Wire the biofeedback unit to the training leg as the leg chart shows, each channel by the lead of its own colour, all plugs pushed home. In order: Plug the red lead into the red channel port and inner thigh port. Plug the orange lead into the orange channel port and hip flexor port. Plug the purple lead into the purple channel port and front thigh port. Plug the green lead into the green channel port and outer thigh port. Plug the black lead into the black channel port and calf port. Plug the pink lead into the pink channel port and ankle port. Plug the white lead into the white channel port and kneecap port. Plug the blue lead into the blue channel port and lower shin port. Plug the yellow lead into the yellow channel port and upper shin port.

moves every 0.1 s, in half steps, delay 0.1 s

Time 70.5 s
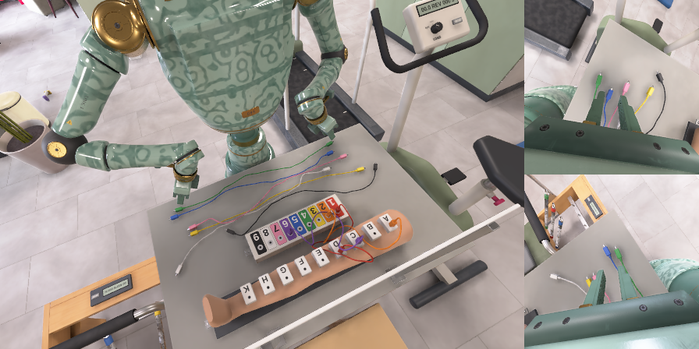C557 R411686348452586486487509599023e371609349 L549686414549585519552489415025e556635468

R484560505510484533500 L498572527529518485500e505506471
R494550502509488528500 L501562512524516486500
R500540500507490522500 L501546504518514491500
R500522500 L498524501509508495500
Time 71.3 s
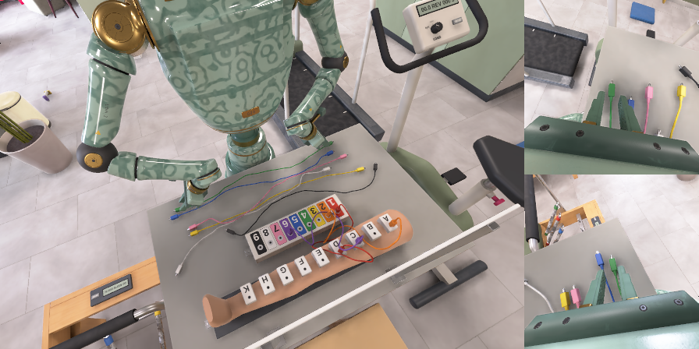C557 R410696348437577486477499597023e382618349 L549698416559576526541499409025e555637460

hold
hold
hold
R498500501
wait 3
R484510500500498500500 L513512507
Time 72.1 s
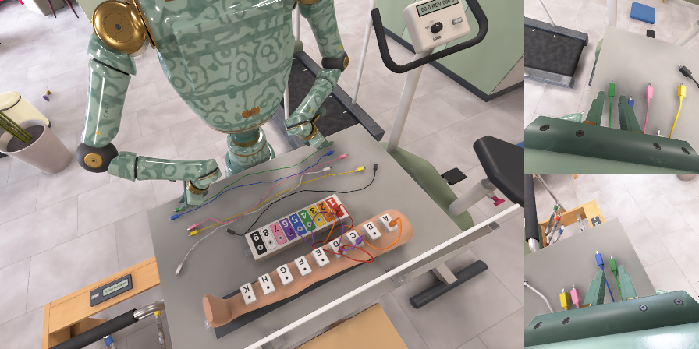C557 R409697349437577486477500597023e382618349 L549698416559577526541499409025e555637460

R470522498500496500500 L528524513
R473528498500494500500 L524528511501500502500
R486526498500494500500 L512526506
R494516499 L505514503
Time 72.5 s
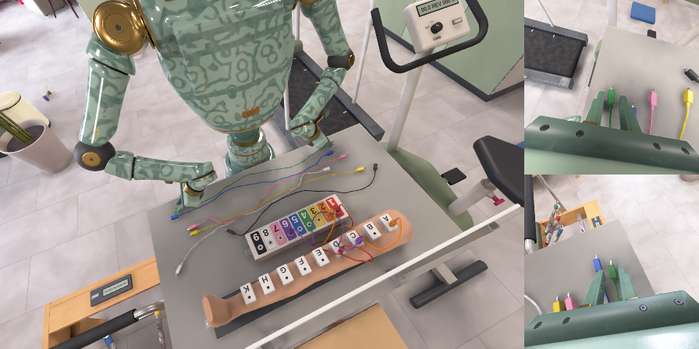C557 R405701348438576484474499597023e380619351 L553703418559577526541500409025e561635458

L501504502
hold
R498500501500500500477 L501502502500500500475
hold
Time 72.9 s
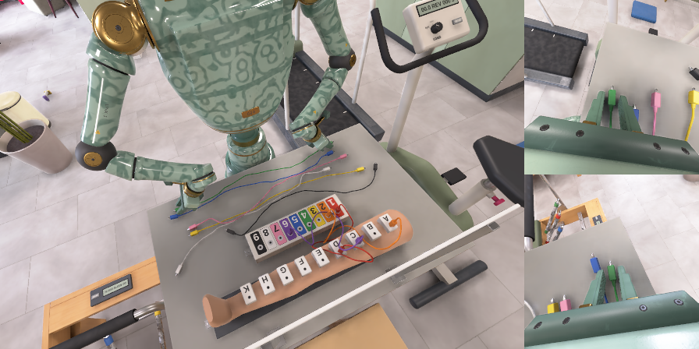C557 R404703348438576483473500596019e380619351 L554704418559577526541500409018e561635458

hold
hold
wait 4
R503500500
hold
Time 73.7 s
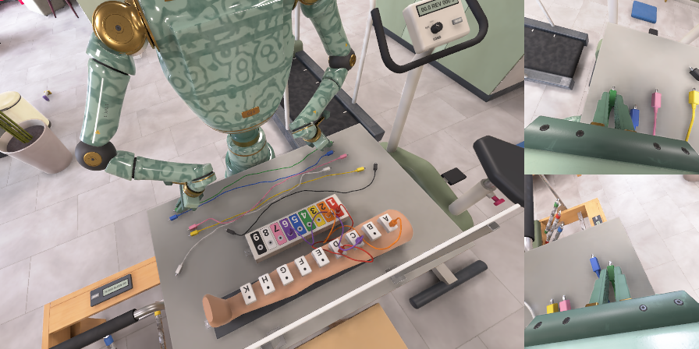C557 R404703348438576483473499596011e380619351 L554704418559577526541500409011e561635458

hold
hold
R506478501498502494500 L499482498494498502500
R510454500497506490500 L496462495491494505500
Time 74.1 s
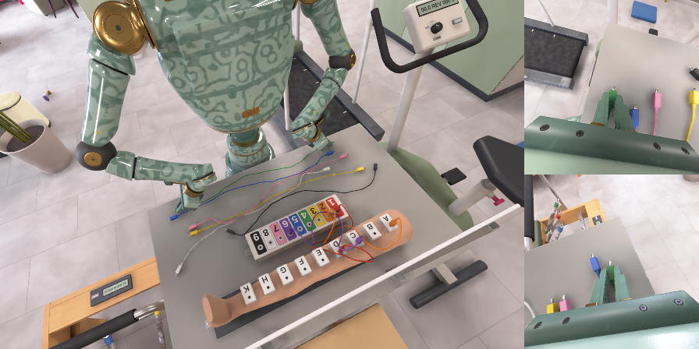C557 R405701348439577483474500597011e379618351 L554702418558577525541499409011e561635459

R516434500495510484500 L493440491485490510500e510488525
R526424500493512478500 L492426483479486512500e512488529
R543418494490514475500 L495416471477484513500e503494526
R557418488491516476500 L499414460478484514500e488504517
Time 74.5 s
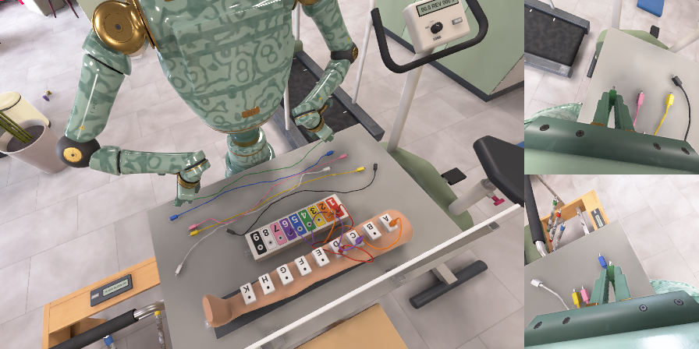C557 R411686348450585484483509598011e372611349 L552688414549585519550490414011e563632465

R564428485493516478500 L505422451480486513500e481508502
R567442485493514478500 L508434445480486510500e536484462
R572446484493512478500 L507436441479486512500e584458432
R579442481493514475500 L512432437478486514500e592444426
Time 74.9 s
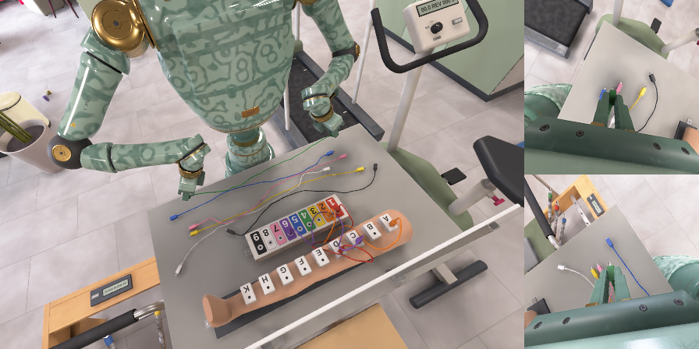C557 R427671344465592483497517599011e375607344 L554671401538592508561481423011e570629459

R585440482492516473500 L512428432478484514500e578440431
R585438482492516473500 L511426430478484514500e565436437
R585440482492514473500 L510426429477484516500e556436446
R586442480492514473500 L511426430477484516500e544444455
